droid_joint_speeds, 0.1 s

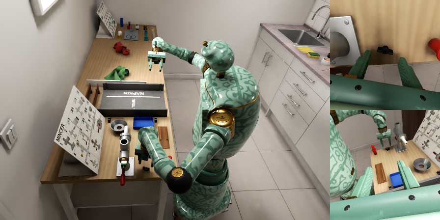R joints 49 68 -21 106 -68 95 -87, 425 -243 1123, -5 94 -34, 100 5 0, 50. L joints 87 62 -94 125 -134 97 -62, 397 259 861, 1 0 -100, -99 13 -1, 55. Torso joints 285. Base. Camera 318 942 1811, 1 -76 -65, -99 -9 8

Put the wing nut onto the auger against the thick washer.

[-0.01, 0.01, 0.01, 0.00, 0.01, 0.00, -0.01, 0.55, -0.20, -0.04, -0.07, -0.08, -0.13, -0.20, 0.09, 0.50, 0.000, 0.000, 0.000, 0.00]
